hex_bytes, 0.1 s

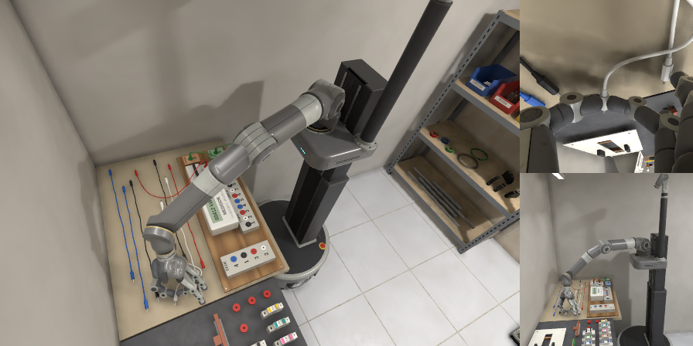R -176 1065 311, 16 90 -42, 99 -14 8, 4, tips 0 -17 159, 30 92 177, 0 10 161, -30 91 178. Base. Camera 1952, 8 76 64, 99 -11 0

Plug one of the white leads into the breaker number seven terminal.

800800800800800800FFF800800800800800800800800800800800800800800800
